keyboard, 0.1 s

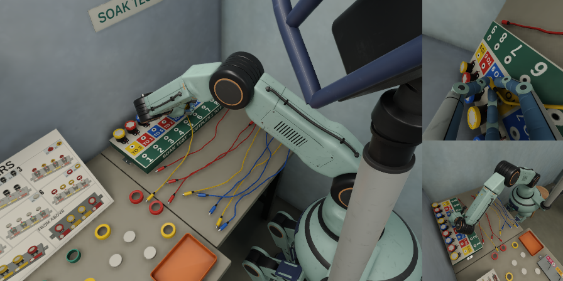R -105 720 816, 42 54 73, -28 84 -46, 10, tips 0 -14 149, 11 5 146, -11 5 146. Base. Camera 781, -2 76 65, 100 3 0

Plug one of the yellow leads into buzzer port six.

> x10 index 2 2 2 middle -2 2 2
